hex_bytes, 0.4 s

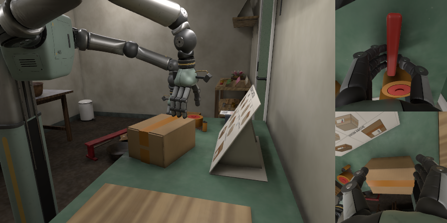R 72 198 783, 5 100 8, -60 10 -79, 110, tips 0 -65 145, 23 62 146, 0 63 146, -23 63 147. L 40 390 1283, 3 100 -2, 63 0 77, 16, tips 0 19 145, 23 -16 147, 0 -15 146, -23 -14 145. Base. Camera 427, -1 26 97, 100 3 0

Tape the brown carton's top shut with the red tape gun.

8008008008008008002078008008008008008008008008008008008008007ED7FE7E47FC7FEFDE800800800800800800800800800800800800800800800
